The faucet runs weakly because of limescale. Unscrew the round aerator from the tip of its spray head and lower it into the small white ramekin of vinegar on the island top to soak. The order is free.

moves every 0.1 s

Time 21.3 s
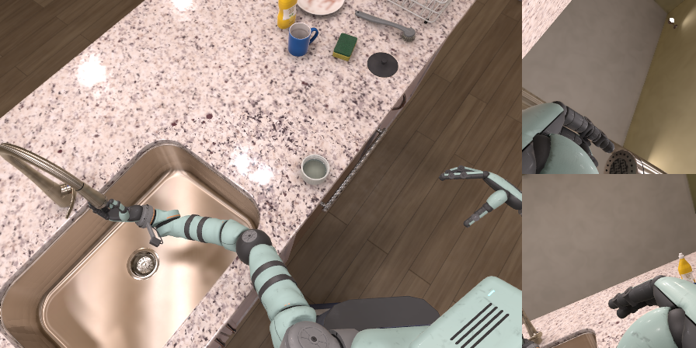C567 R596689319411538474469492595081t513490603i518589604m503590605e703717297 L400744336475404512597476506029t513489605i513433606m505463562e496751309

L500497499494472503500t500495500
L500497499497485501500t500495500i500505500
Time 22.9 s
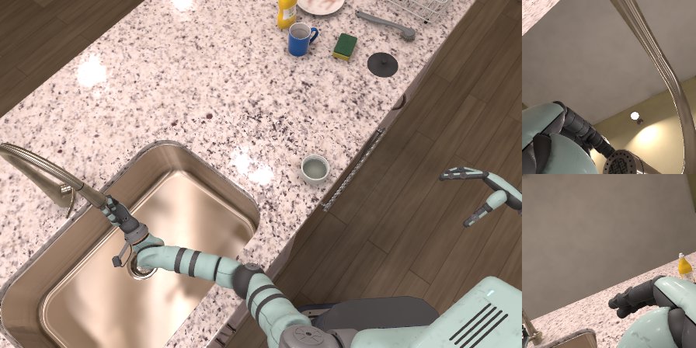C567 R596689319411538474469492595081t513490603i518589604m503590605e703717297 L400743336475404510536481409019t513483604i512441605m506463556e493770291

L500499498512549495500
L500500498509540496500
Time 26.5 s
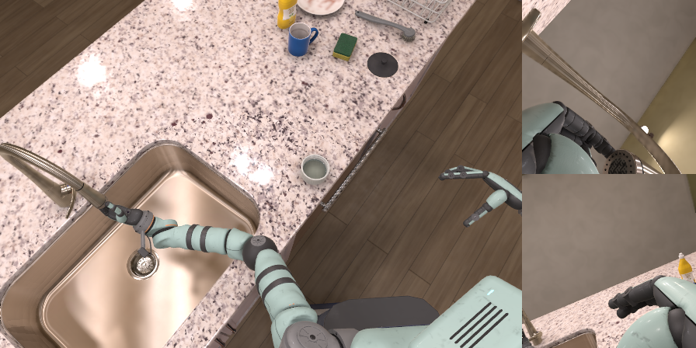C567 R596689319411538474469493595081t513490603i518589604m503590605e703717297 L400744336475404511585473455019t513483604i512441605m506463557e500760305

L501498498513550494500e483532462
L501498498513550494500
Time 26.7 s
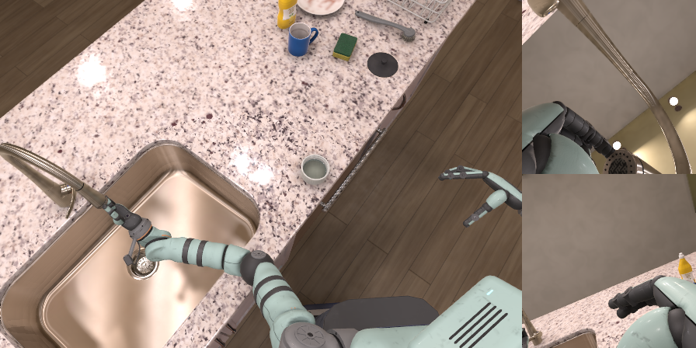C567 R596689319411538474469493595081t513490603i518589604m503590605e703717297 L400744336475404511561476424019t513483604i512441605m506463556e497768296

L501499498513550495500m500500498
L501499498512549495500
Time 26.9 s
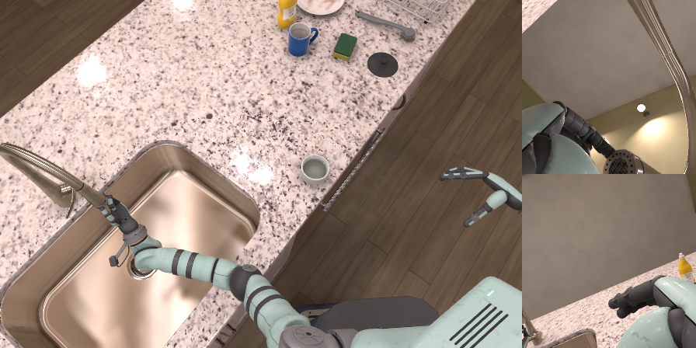C567 R596689319411538474469492595081t513490603i518589604m503590605e703717296 L400744336474404510527483405019t513483604i512441605m506463555e489770288

L500500498509540496500
L500500498507529497500m500499498e465481487
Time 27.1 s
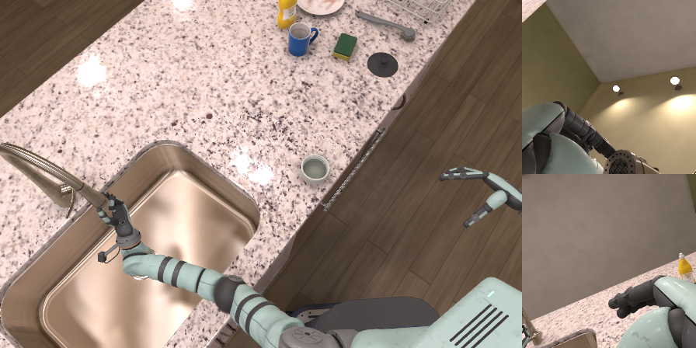C567 R596689318411538474469492595081t513490603i518589604m503590605e703717297 L400744336474404511495490401019t513483604i512441605m506463554e479768282

L500500498504516499500
hold
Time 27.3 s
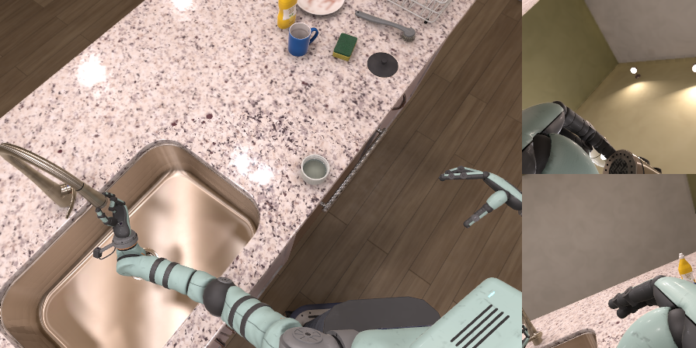C567 R596689319411538474469492595081t513490603i518589604m503590605e703717297 L400744336474404511482494402019t512483604i512441605m506462553e474765281

hold
hold
L500499498t502484497i503516496
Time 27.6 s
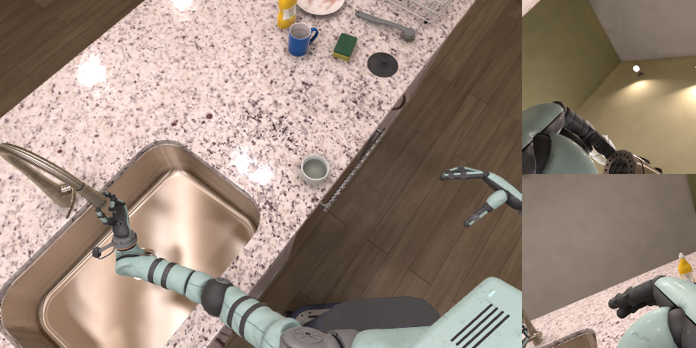C567 R596689319411538474469492595081t513490603i518589604m503590605e703717297 L400744336475404511481494402019t512483604i512441605m506462553e474764281

L500499498499499500500t500495499i501506499
L500499498t500501500i500499500
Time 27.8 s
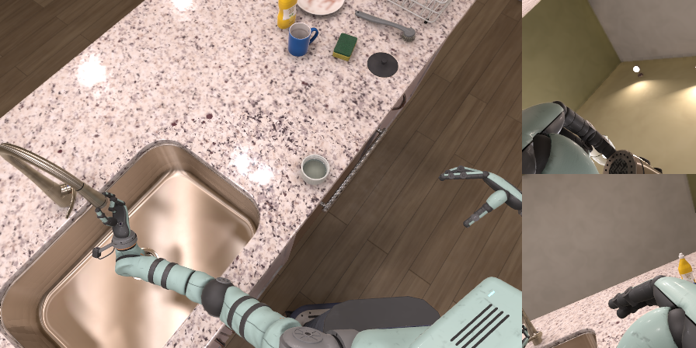C567 R596689319411538474469492595081t513490603i518589604m503590605e703717297 L400744336475404512482493402020t512484604i512441606m506462553e475765281

L500498498500497500500t500501500i500499500
L500498498498488501500t500502500i500499500
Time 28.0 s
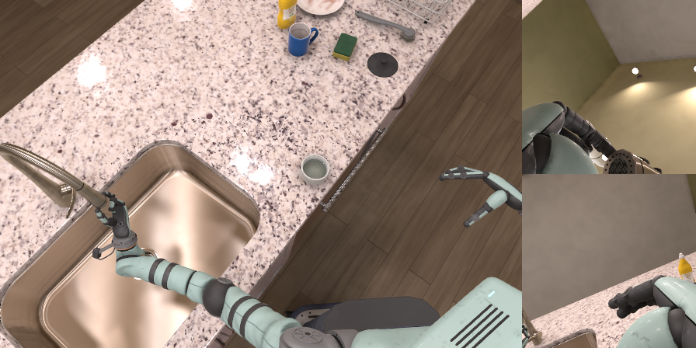C567 R596689319411538474469492595081t513490603i518589604m503590605e703717297 L400744336475404511484493402022t512485604i512438606m506462553e475765281

L500498499494477503500t500503500i500499500
L501498499491465504500t500505500i500494500m500500502e538512523
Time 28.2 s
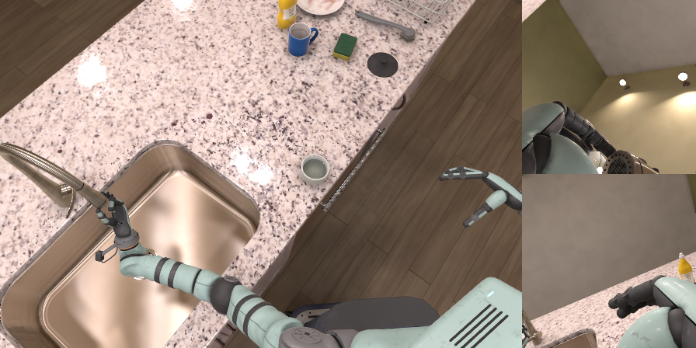C567 R596689319411538474469492595081t513490603i518589604m503590605e703717297 L400744336475404511501488401023t512486604i512438606m506462553e481769283

L501498499489455505500t501505500i501492499m500501505
L501498499487450506500m500502506
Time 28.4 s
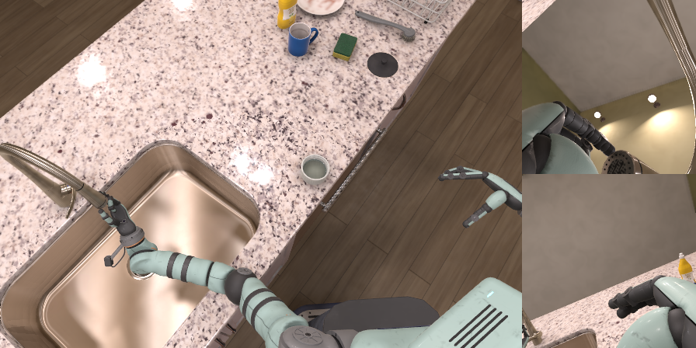C567 R596689319411538474469492595081t513490603i518589604m503590605e703717297 L400744336475404511534481408028t512489605i512434606m506463554e490770290

L502498499487449506500i501497500m500501506
L501499499487449505500t500501500m500500505
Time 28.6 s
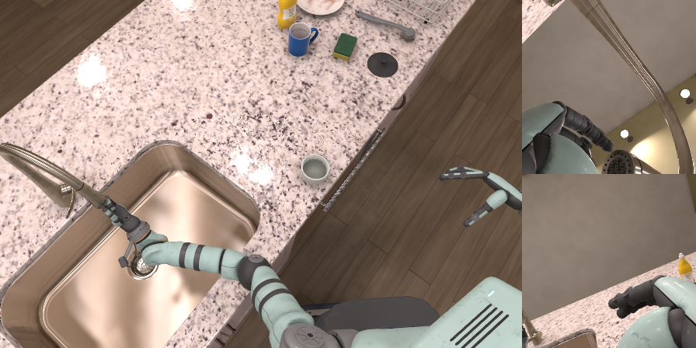C567 R596689319411538474469492595081t513490603i518589604m503590605e702717297 L400743336476404512567475431031t513490604i513431605m506464558e498766298

L500499499487449505500t500499500i500501500e506457537
L501499500488450506500t500499500i500501500
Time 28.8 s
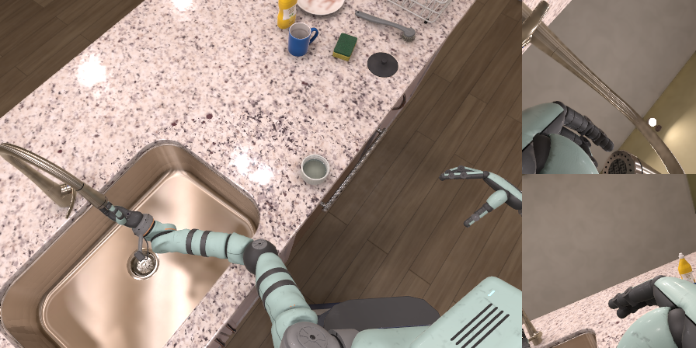C567 R596689319411538474469492595081t513490603i518589604m503590605e703717297 L400744336475404512589472464031t513491604i513431605m506464561e500757306

L501498500489451506500t500497500i500502500m500500501
L500498500491459504500t500495500i500505500
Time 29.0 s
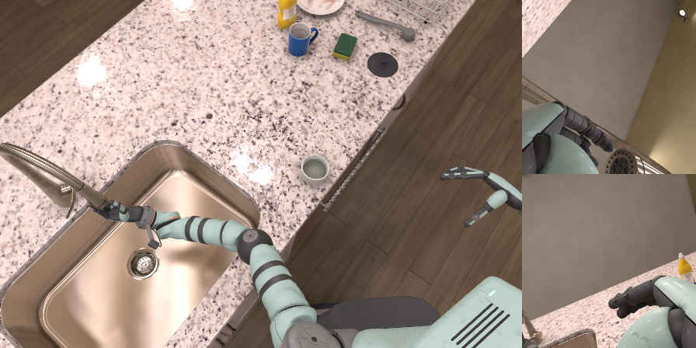C567 R596689319411538474469492595081t513490603i518589604m503590605e703717296 L400744336476404512597476502030t513490604i513432605m506463561e495750309

L499497499493471503500
L500496498496485502500t500496500i500505500
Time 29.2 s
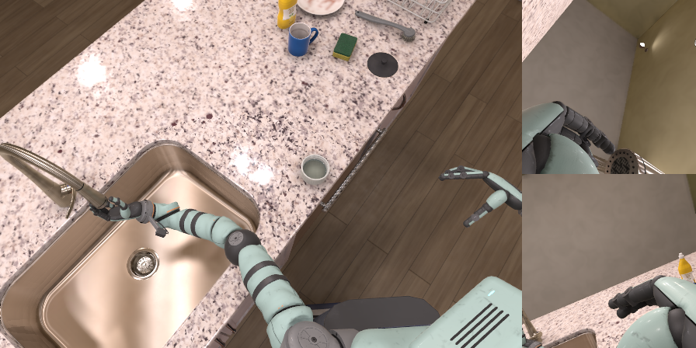C567 R596689319411538474469492595081t513490603i518589604m503590605e703717296 L400744336475404511594478526025t513487605i513435605m506464562e488748307

Lt500496500i500505500
L501498499t500496500i500505500
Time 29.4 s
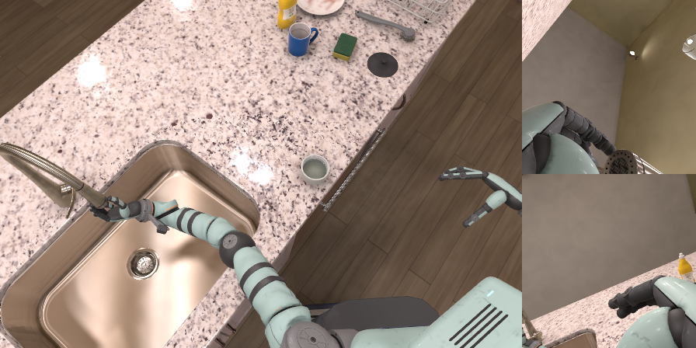C567 R596689319411538474469492595081t513490603i518589604m503590605e703717296 L400744336475404511593479530022t513485605i513437605m506464562e486747306

L501498499500501500500t500499500i500505500
Lt500497499
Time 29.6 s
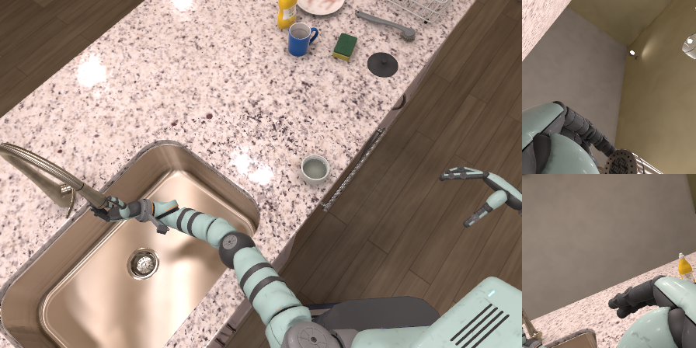C567 R596689319411538474469492595081t513490603i518589604m503590605e703717296 L400744336475404511593479529021t513484605i513439605m506464562e486747306

L501498499501503499500t500489498i501511498m500500498
L501498499503512499500t501481496i502518495m500500497
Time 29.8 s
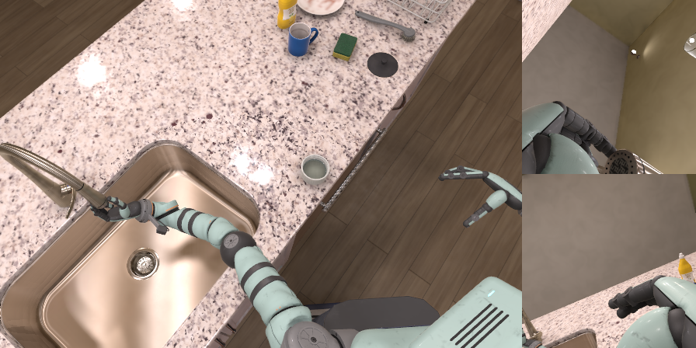C567 R596689319411538474469492595081t513490603i518589604m503590605e703717296 L400744336474404511594478528020t513484604i513439606m506464562e487747307

L501498499506523498500t501480495i502519494
L501498499510535496500t502478495i503520494m500500497
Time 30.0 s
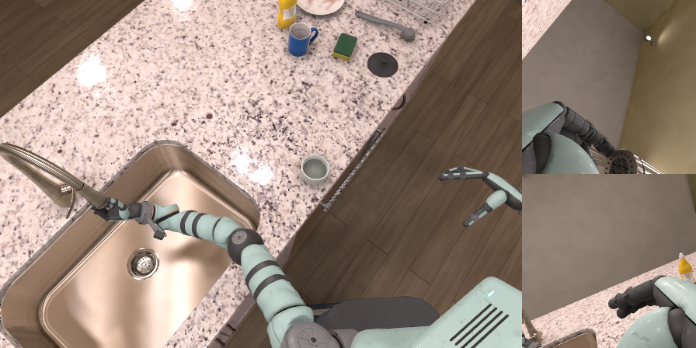C567 R596689319411538474469492595081t513490603i518589604m503590605e703717297 L400744336475404512597476510019t513483604i513440605m506464559e493749309

L501498499512545494500t502478494m500500497e527527495
L501498498513550494500
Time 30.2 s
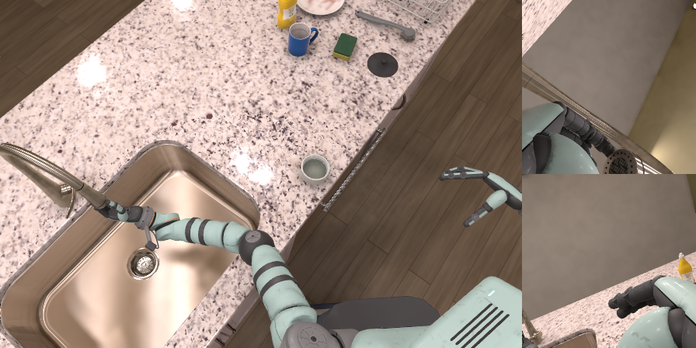C567 R596689319411538474469493595081t513490603i518589604m503590605e703717297 L400744336475404511593473475018t513483604i514440605m506463558e499754308

L500498497514551494500i502520494m500500497
L500498498513550494500e484534463
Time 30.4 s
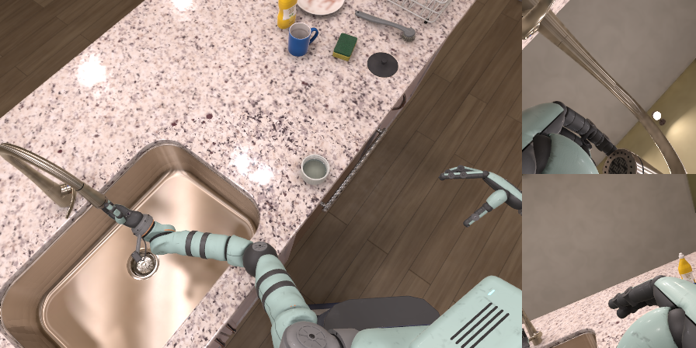C567 R596689319411538474469493595081t513490603i518589604m503590605e703717296 L400744336475404511575474439018t512482604i514440605m506463556e499764301

L500499498513551494500
L500499498513551495500m500500498
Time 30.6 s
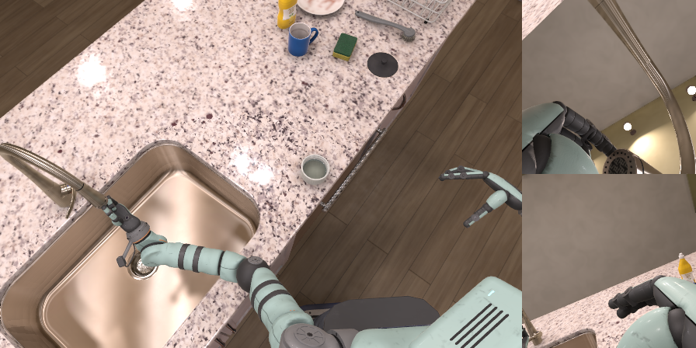C567 R596689319411538474469492595081t513490603i518589604m503590605e703717296 L400744336474404510545479413018t512482604i513440605m506463555e494769293

L500499499512549495500
L500500499510541496500
